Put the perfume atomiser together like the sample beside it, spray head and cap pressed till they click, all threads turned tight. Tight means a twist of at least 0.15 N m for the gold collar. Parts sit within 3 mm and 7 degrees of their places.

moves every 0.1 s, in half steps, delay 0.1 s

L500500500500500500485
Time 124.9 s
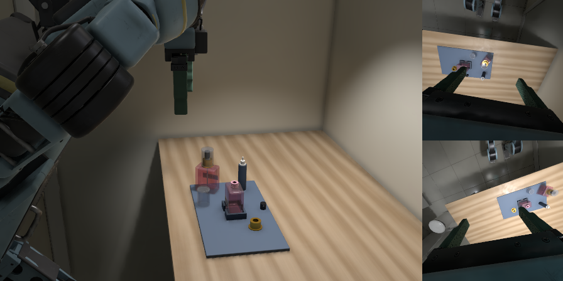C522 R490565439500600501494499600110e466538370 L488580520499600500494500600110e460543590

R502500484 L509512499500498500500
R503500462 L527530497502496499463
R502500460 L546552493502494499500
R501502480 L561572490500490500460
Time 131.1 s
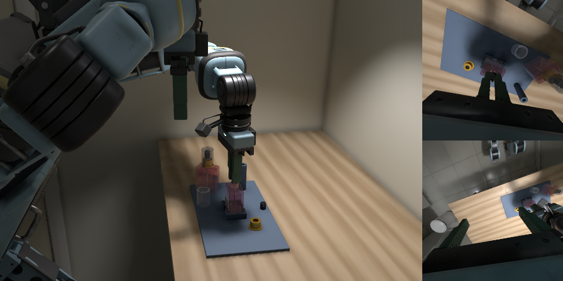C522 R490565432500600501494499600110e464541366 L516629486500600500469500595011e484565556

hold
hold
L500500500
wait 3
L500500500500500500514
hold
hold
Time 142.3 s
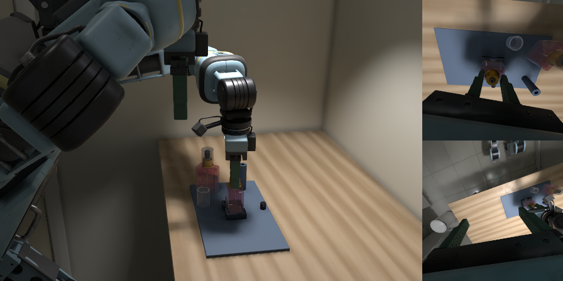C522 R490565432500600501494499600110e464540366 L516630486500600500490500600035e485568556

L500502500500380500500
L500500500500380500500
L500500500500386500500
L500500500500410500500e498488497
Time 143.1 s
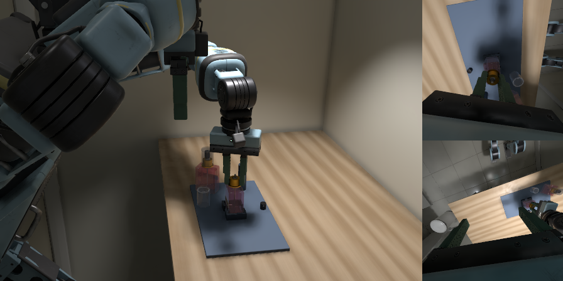C522 R490565432500600501494499600110e464540366 L516631486500600500402500520024e484563555

hold
hold
L500500500500546500490
L500500500500594500500e503510498
L500500500500612500500
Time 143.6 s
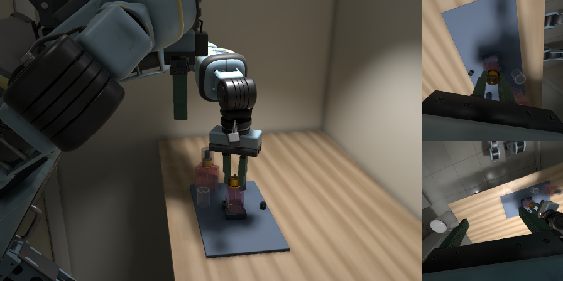C522 R490565432500600501494499600110e464540366 L516631486500600500409500542024e484564555

L500500500500610500500
L500500500500612500500e503512501
L500500500500614500500
L500500500500612500500e501508502
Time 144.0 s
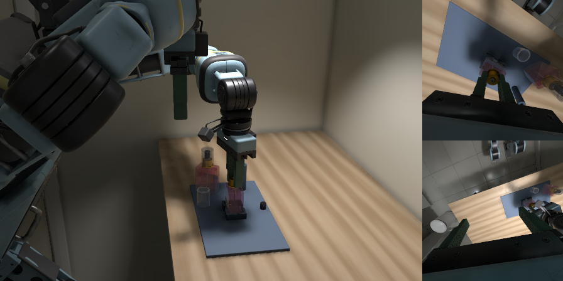C522 R490565432500600501494499600110e464541366 L516631486499600500470500595024e485567556

L500500500500612500500
L500500500500612500500
L500500500500614500500e501508502
L500500500500612500500
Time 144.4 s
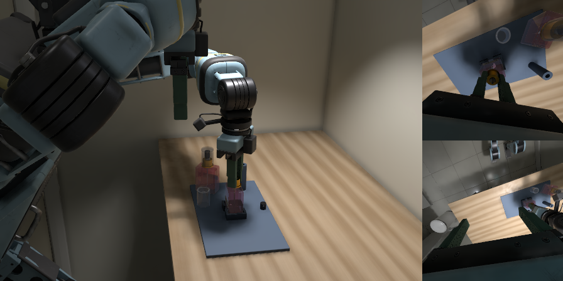C522 R490565432500600501494499600110e464540366 L516631486499600500551500586024e485570557

L500500500502612499500
L500500500502612499500e502506496
L500500500500610500500
L501500502500614500500
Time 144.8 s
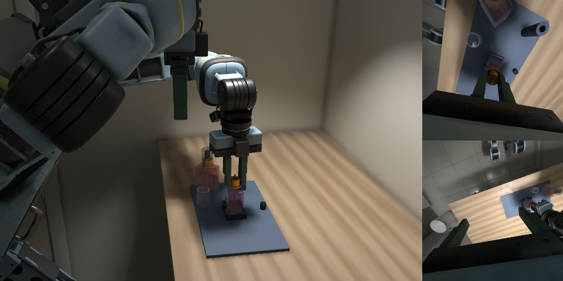C522 R490565432500600501494499600110e464541366 L516631486499600500598501521024e485571557

L501500502500614500500e502504496
L500500500502612499500
L500500500502612499500
L501500502502612499500e500502500
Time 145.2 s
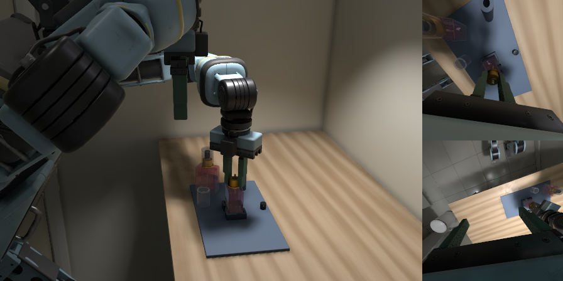C522 R490565432500600501494499600110e464541366 L516631486499600500581501442024e485573557

L501500502500604500500
L501500502500566500500
hold
L500500500502504499500
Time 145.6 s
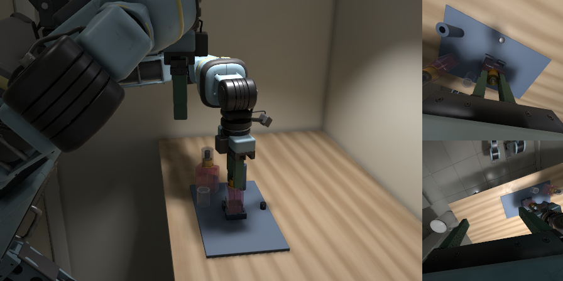C522 R490565432500600501494499600110e464541366 L516631486499600500533500406024e485574557

hold
L500500500500500500511
hold
L502500499500492500500
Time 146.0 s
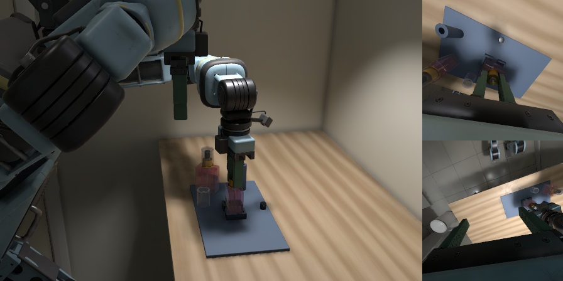C522 R490565432500600501494499600110e464541366 L516631486499600500533500406024e485574557

L502500499500456500500
L503500501500416500500e501492494
L501500502500398500500
L500498500500394500500
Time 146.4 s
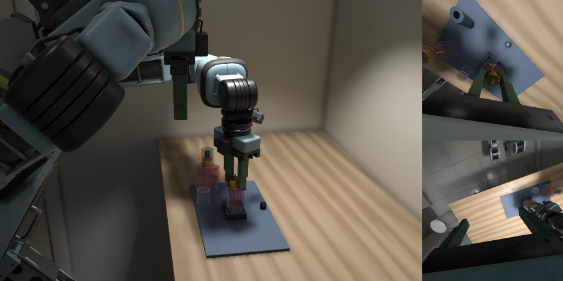C522 R490565432500600501494499600110e464541366 L516631486499600500568501427035e485574557

L500500500500392500500e501494497
L500500500500392500500
L500500500500394500500e499488498
L500500500500392500500
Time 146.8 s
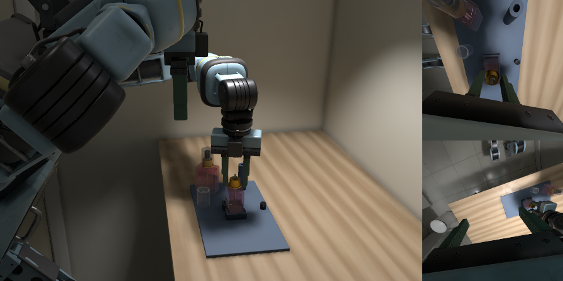C522 R490565432500600501494499600110e464541366 L516631486499600500600501497035e485573557

L499500498500392500500
L499502498500394500500e499490498
L500500500500392500500
L501498502500392500500
